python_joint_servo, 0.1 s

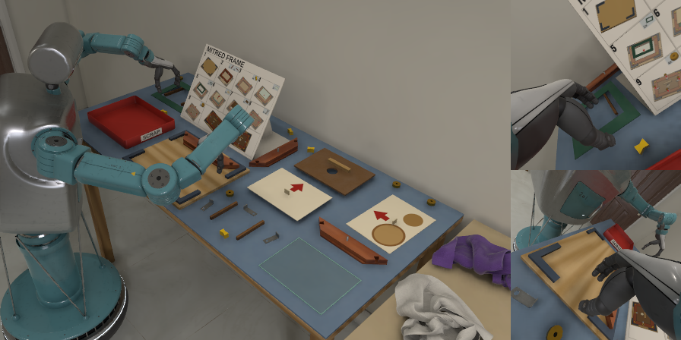R joints 95 38 -53 71 110 -111 -79, 562 -239 84, 0 1 -100, -49 87 1, 54, tips 15 12 124, 21 81 126, 4 81 125. L joints 118 72 -88 124 62 -83 77, 559 332 97, 8 -7 -99, -92 -39 -5, 69, tips 15 -4 125, 21 -88 125, 4 -89 125. Torso joints 125. Base. Camera 235 -1469 973, 29 76 -58, 93 -36 0
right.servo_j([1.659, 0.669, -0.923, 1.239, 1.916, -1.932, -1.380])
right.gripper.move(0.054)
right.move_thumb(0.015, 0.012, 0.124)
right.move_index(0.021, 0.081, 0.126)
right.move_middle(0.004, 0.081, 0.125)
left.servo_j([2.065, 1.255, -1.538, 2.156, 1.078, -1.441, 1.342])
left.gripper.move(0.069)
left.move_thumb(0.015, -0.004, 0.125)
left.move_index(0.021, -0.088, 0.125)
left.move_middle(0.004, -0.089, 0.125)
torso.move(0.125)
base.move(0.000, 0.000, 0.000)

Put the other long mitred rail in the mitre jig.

right.move_thumb(0.015, 0.011, 0.124)
left.servo_j([2.020, 1.227, -1.539, 1.917, 1.069, -1.321, 1.170])
left.gripper.move(0.064)
left.move_thumb(0.015, -0.012, 0.125)
left.move_index(0.021, -0.084, 0.125)
left.move_middle(0.004, -0.086, 0.125)
